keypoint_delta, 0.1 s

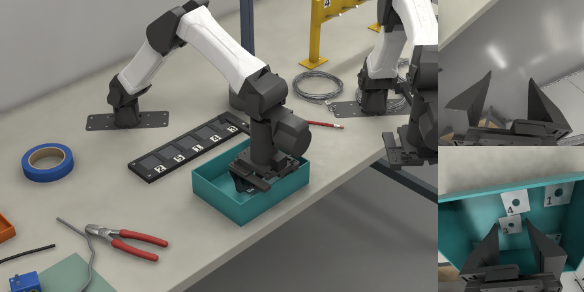R 30 986 1200, -1 100 2, 71 -1 71, 56. L 352 900 1150, 0 100 7, 100 0 -2, 75. Camera 1003, -2 60 80, 100 3 0

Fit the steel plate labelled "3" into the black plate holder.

R499498500499500502499500502 L500500500
